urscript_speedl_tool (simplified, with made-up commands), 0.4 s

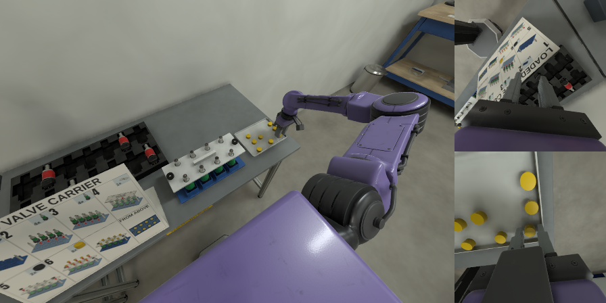R 278 641 549, 0 100 0, 83 0 56, 30. L -576 338 46, 0 100 0, -92 0 39, 36. Base. Head -33 56. Camera 668, 0 83 56, 100 0 0

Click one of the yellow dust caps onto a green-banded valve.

right: speedl(in_tool([-0.001, -0.001, 0.007, 0.00, 0.01, 0.00]), a=5)
right: rq_move(247)
left: speedl(in_tool([0.000, 0.000, 0.000, 0.00, 0.00, 0.00]), a=5)
left: rq_move(157)
set_base([0.000, 0.000, 0.000])
set_head([0.00, 0.00])
